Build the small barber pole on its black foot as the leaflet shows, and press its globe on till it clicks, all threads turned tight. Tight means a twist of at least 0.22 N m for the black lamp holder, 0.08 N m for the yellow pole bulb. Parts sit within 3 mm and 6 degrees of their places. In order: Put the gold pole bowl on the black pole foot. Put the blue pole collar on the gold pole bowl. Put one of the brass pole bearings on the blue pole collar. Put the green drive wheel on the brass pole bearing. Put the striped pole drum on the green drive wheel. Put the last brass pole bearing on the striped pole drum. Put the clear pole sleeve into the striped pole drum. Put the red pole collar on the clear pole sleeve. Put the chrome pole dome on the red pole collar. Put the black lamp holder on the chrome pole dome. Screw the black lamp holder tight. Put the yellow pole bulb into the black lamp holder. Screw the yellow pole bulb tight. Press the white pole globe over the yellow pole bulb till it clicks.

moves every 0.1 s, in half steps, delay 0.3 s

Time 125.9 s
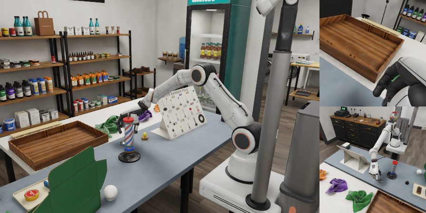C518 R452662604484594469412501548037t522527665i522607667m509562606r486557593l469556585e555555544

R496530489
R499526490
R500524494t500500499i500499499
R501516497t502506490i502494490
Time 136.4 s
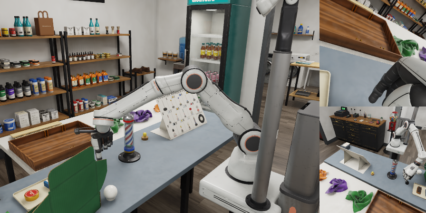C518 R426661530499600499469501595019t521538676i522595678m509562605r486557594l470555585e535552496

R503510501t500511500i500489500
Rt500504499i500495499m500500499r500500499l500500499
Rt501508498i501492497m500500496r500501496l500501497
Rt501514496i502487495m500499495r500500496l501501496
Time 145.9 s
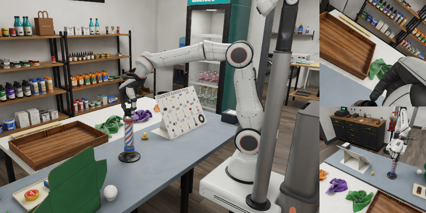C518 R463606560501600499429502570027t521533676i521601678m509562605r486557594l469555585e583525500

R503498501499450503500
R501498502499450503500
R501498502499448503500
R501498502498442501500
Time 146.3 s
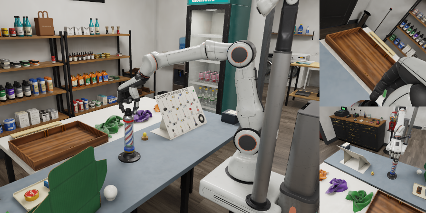C518 R463606560501600499408501538027t521533676i521600678m509562605r486557594l469555585e583525503

R503500501498440501500
R502500499496438501500
R502500499496432501500
R502500499498424501500
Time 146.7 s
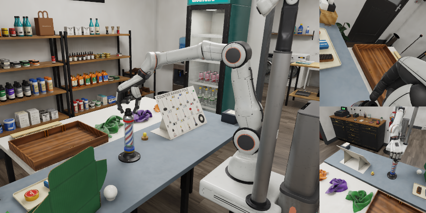C518 R462606561501600500400501499027t521533676i521600678m509562605r486557594l469555585e578528509

R502502499498420501500
R502502499497416499500
R502502499497416499500t500502500i500497500
R500502500497430499500t500508500i500491500
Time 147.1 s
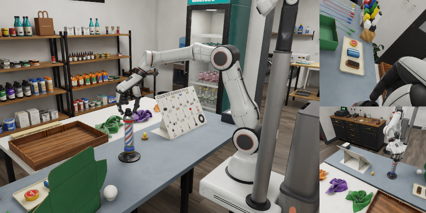C518 R462607560501600500414501448027t521533676i521600678m509562605r486557594l469555585e567534519

R501500497497448497500t500501500i500499500
R503498497497472497500t501505499i501495499m500500499r500500498l501501499
R504498499499496496500t501510498i502490497m500499495r500500496l501501496
R504498501499522498500t501517496i502484496m500499495r500500496
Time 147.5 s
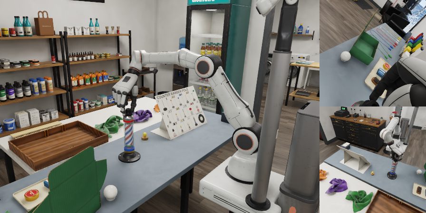C518 R462607561500600501455501411021t521537676i521596678m509562605r486557594l469555585e553546529

R502498499500544500500m500500495r500500496l501501496
R504498501500564500500m500500495r500500496l501501496
R504498501500578500500m500500496r500501496
R504498501501582502500t503515497m500500496r500501496l500501497
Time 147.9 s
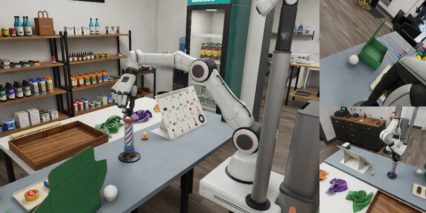C518 R462608560502600500447501415018t521538676i522593677m509561600r486557589l470556580e556543528

R504498501501582504500m500500496r500501496l500501497
R504498501503578503500m500500496r500501496l500501497
R504498501503570503500m500501496r499501496l500501497
R504498501503564501500
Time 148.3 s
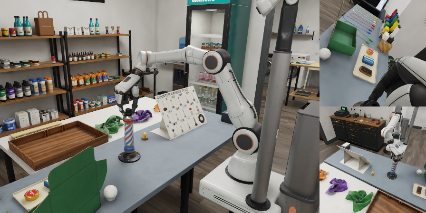C518 R462608560503600498412501452017t521539676i522594677m509562595r486558585l470558576e570532517

R504498501503562501500m500502498r499502498
R504498499504556501500
R504498499504552501500
R504500501503550501500
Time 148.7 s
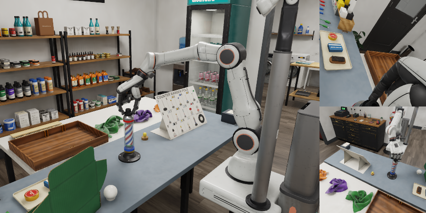C518 R462608561501600497400501502018t522539676i522594677m509563590r486559580l469559573e579527507

R504500501502550499500
R504500499502550499500
R504500499502550499500
R504500499502550499500
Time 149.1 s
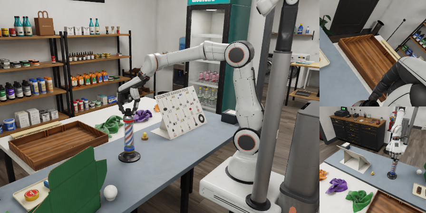C518 R462608561500600497409501541018t522539676i522594677m509564589r485560580l469559573e583525502

R504500499501552497500
R504500501501560497500
R504500501501566497500
R504500499501574497500
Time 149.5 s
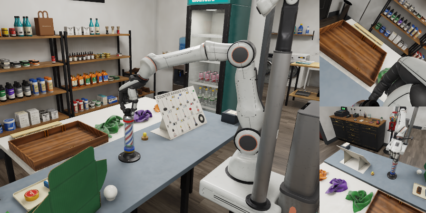C518 R462608561499600498430501572018t522539676i522594677m509564589r485560580l469559573e583525500

R504500501501584497500
R504500501501592497500
R504500499501592496500
R504500499499588496500
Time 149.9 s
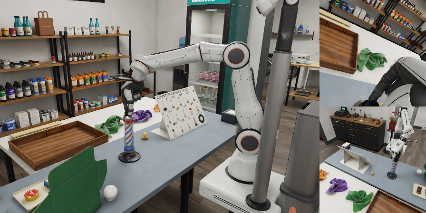C518 R463608561497600499483501599019t523539676i522594677m509564589r485560580l469559573e573528501

R504500501499582496500
R506500500499576496500t500515496r500501499
R504500501499572496500
R504500501497562497500
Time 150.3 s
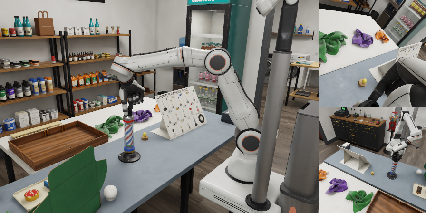C518 R463607561497600501541501591019t523538676i522593677m509564589r485560580l469559573e554537504

R504500499497550499500
R506500498497528499500
hold
hold
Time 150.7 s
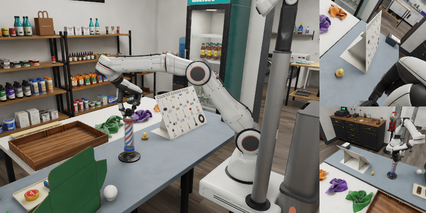C518 R463608561498600502580500560019t522538676i522593677m509564589r486560579l469559573e540549509

R504498501500500500500
hold
hold
hold
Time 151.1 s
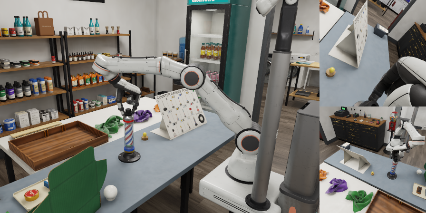C518 R463608561498600502584500554019t521538676i522593677m509564589r486560579l469559573e538550510

hold
R504498499498498501500t501509498i501493498
R506498498497492499500t500501500i500499500
R506498500497476499500t500499500i500501500
R504500501497458499500t499499500i500502500
R504500499498440501500t499499500i500502500
R504498499501430502500t499499500i500503500
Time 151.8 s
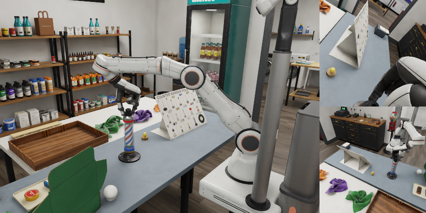C518 R463608561499600501580500560022t522536677i522594677m509564589r486560579l469559573e540548509

R504496499501424502500i500502500
R504496499499418503500t500499499i500501500r501500500l499500500
R502498499499414503500
R504496499499410503500t500499500i500501500m500499505r500499502l500498503
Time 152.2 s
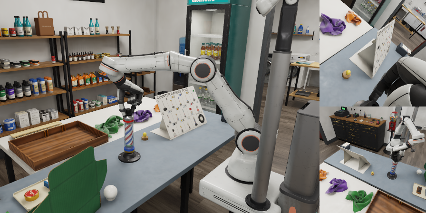C518 R463608561500600500542500591025t522534677i522597677m509564589r486560579l469559573e554537504

R503496497499406504500i500502500m500499508r499499505l501499504
R504496499499414504500m500500508r500496507l502498508
R504496499499424504500i499502500m499500508r500498509l501499505
R502496499499430504500m500500503l500501504
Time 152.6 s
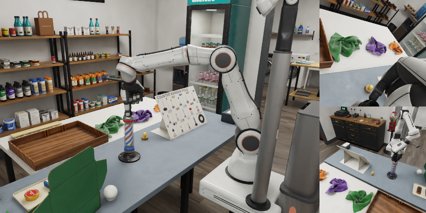C518 R463608561501600499486501599026t521533676i522597677m509563592r486560581l468558574e573528501

R503496501499438504500m500500503r499501505l500500502
R503496501499446504500m500500503r500500503l501500502
R503496501499448503500
R501496502499448503500m500500503r500500501l501499502
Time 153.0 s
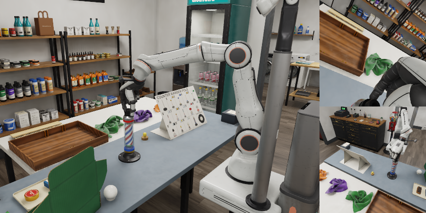C518 R463608560501600499436501576027t521533676i521600677m509563600r486557591l469557581e582525500

R501496502497450503500
R503496501497450503500m500500502
R503496501499450503500
R500496500499448503500
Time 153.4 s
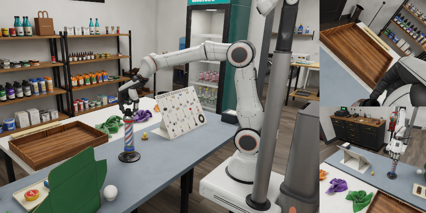C518 R463608561501600499411502546027t521533676i521600677m509562604r486557593l470556584e583525502

R500496500497444503500
R501498502497440503500
R501498502499438503500
R500496500498428501500
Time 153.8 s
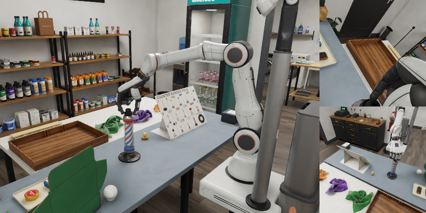C518 R463608560502600499400502504027t521533676i521600677m509562605r486557593l470556584e579527507

R500496500498420501500
R500498500496416501500
R502498499496418499500
R502498499497420499500t500503500i500499500
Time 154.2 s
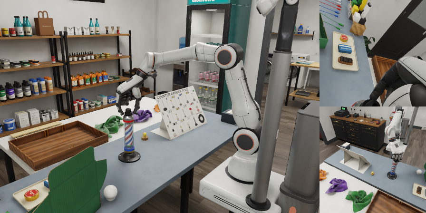C518 R462608560501600501411502454027t521533676i521600677m509562605r486557593l470556584e569532517

R501498497497430499500t500509500i500493500
R499498498497448499500t500510500i500490500
R499498498497472499500t500504500
R502498499497496499500i501499499
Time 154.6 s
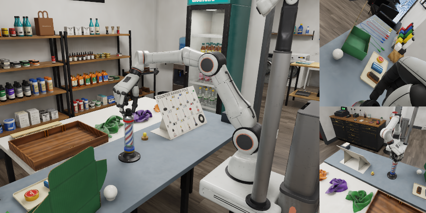C518 R463608561501600501446501416025t522534676i521600677m509562605r486557593l470556584e556543528

R502498499497520499500t499510497i501493498m500500496r500500497l500500497
R503498501498542501500t500517495i502487496r500500496l501500496
R502498499500564500500i502486497m500500495r500500496l501501496
R502496499501578502500t502517496i502485496m500500495r500500496l501501496
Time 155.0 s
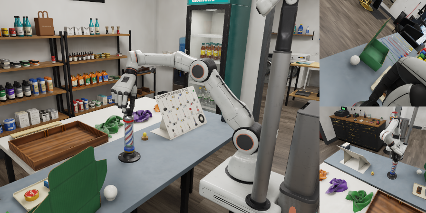C518 R462608560502600500458501409020t522538677i522595678m509562605r486557593l470556584e553546529

R502496499501582504500r500500496
R503498501501582504500m500500496r500501496l500501497
R503496501503580503500m500500496r500501496l500501497
R503496501503572503500
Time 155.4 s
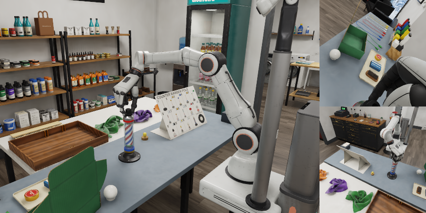C518 R462608560503600498416501445018t521539676i522594677m509562598r486557587l470557578e566534520

R503498501503564503500t503517496m500500496r500501496l500501497
R503498501503560501500
R504498499503556501500m500501496r499501497l500501498
R504498499504552501500
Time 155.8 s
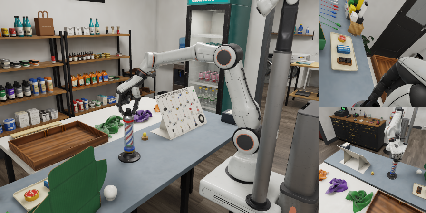C518 R462608560501600497400501496018t521539676i522594677m509562593r486558583l469558574e577528509

R504498501504550499500m500501498r499502499
R503498501502550499500
R503498501502550499500
R504498499502550499500
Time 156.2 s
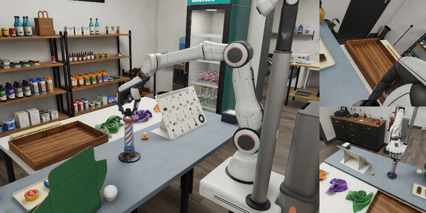C518 R463608560500600498405501532018t522540676i522595677m509563589r486559580l469559572e583526503

R504498501502550499500
R504498501500552500500
R504498501502558499500
R504498501501566497500
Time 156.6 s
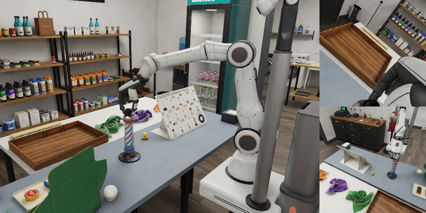C518 R463608560500600498423501564018t523540676i522595677m509564589r485560580l469559572e583525500

R504500501501572497500
R504498501501582497500
R504498501501590497500
R504500501501592497500
